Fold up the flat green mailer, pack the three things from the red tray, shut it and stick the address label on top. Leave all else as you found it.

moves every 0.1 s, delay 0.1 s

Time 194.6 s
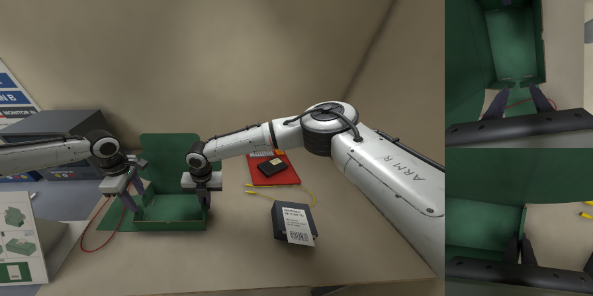C538 R481634328500600500600500501010e547536312 L421623327500600501503501400056e382532266

hold
R498503502 L502496497500498499500
R499503502 L506481495500496497485
R502503501500499500500 L514475495502490493500
L523480493503484490465
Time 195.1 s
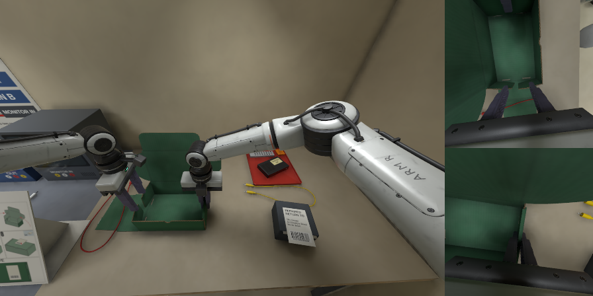C539 R481634328500600500600500501009e548536312 L423618325503600501508501400057e381531264

L531488491504480487500e489497486
L535493490505477485481e487500483
L536495490506475484500e488503483
L537496491507475484495
L539498494509476485500
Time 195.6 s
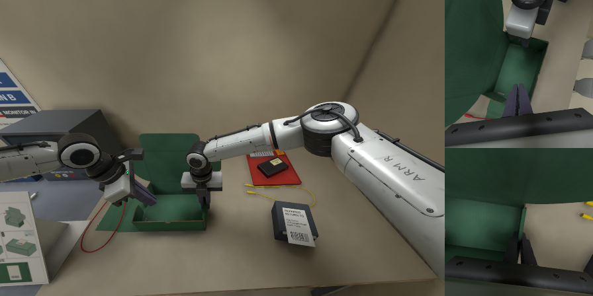C539 R481634328500600500600500502009e548537312 L441612320525595518550503413000e375530256

L540500496511477486500
L541502497512479487500e498523500
Re501501501 L541502498513480488500e504533508
L541503500514479489500
L542503502515479489500
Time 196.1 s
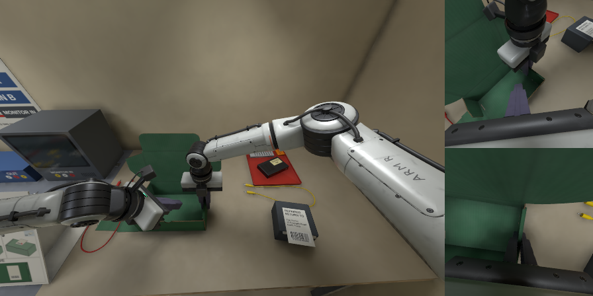C539 R481634328500600500600500502009e548537312 L464613317532580551581504442000e373540254

L538504502513483490500
L531507502510487492500
L521512501506492495500
R502503501 L511514501503497498500
R502505501 L504514501
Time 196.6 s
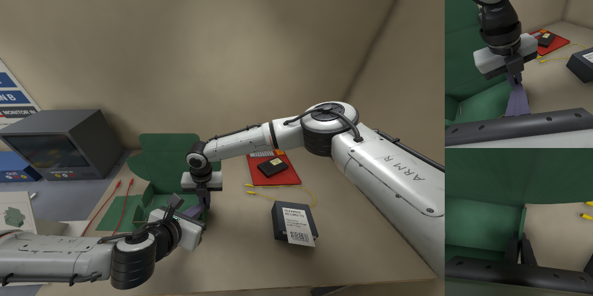C539 R481634328500600500600500502009e548536312 L481617317527565571593500464000e387563265

R502506502 L501513500
R502508502 L499512500e500503499
R502510502 L498516499e500502499
R502511502 L498519499
R502512502 L498521498
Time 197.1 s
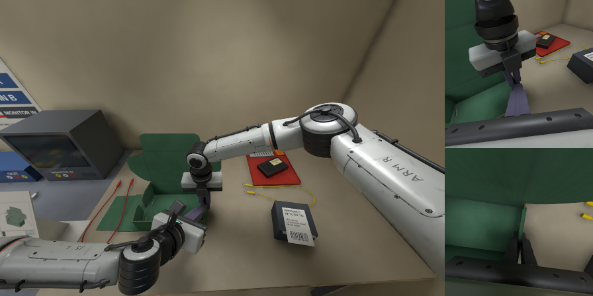C538 R481635329500600500600500502009e548537313 L481620319528561574593500464000e388566265

R502512501 L498522498
R502510501499500500500
hold
hold
L498522496
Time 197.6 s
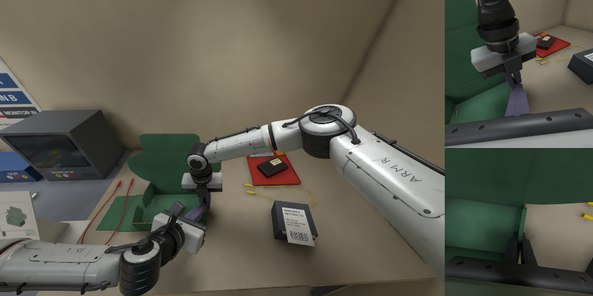C538 R481636329500600501600500502009e547538313 L481620320528560575593501464000e388567265

hold
hold
hold
hold
hold
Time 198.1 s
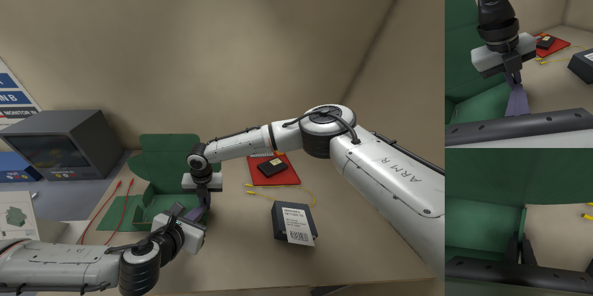C538 R481636329500600501600500502009e548538313 L481620319528560575593501464000e388567265

hold
hold
hold
hold
hold
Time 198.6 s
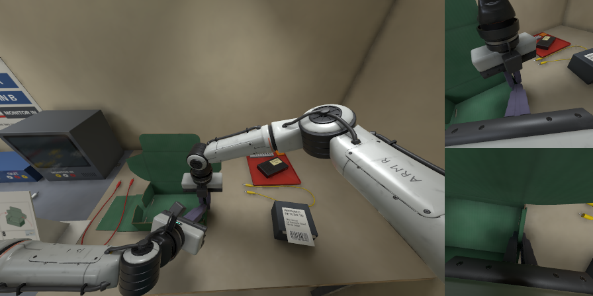C538 R481636329500600501600500502009e548538313 L481620319528560575593501464000e388567265

hold
hold
hold
hold
hold
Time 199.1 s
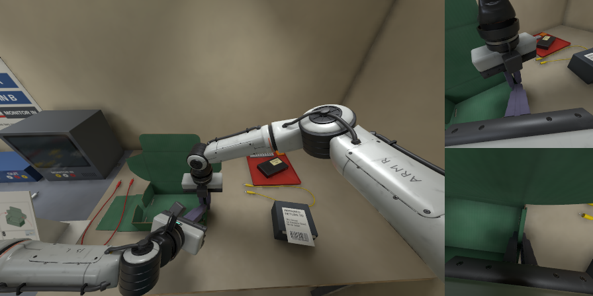C538 R481636329500600501600500502009e548538313 L481620319528560575593501464000e388567265

hold
hold
hold
R502508501 L498522497
R502509501 L497524497
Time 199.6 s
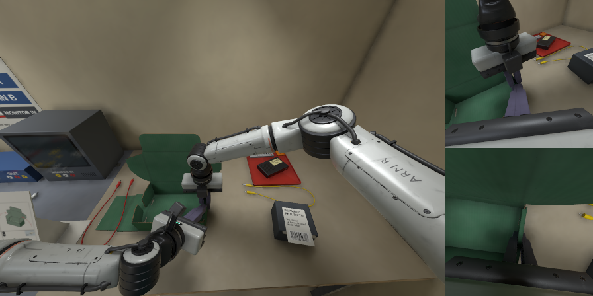C538 R481636329500600501600500502009e548538313 L481620319528560575593501464000e388567265

L497525497
R502510501 L497526496
L497526496
hold
hold
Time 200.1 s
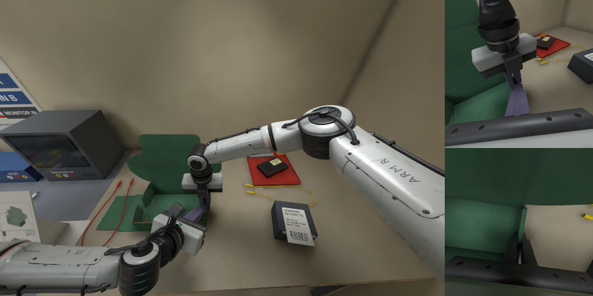C538 R481637330500600501600500502009e547538313 L481620320529559575593501464000e388568264

hold
hold
hold
R502507501 L496511496
R504505501 L494497496492499502500
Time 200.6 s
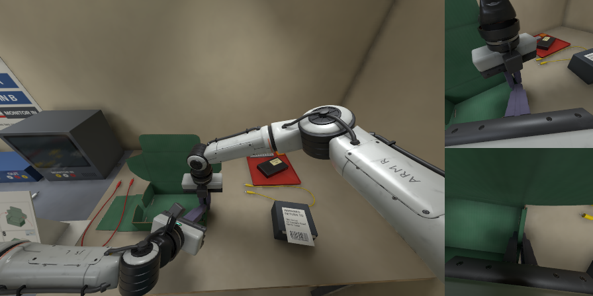C538 R481637329500600501600500502009e547538313 L481620319529560575593500464000e388568264

R509504501 L493487501493499502500e497479508
R515503502 L493481502493499503500
R521503501 L492487501491498503500
R524503501e519494501 L491493502490497503500e500491503
R526503501 L490496502490497503500e501484506
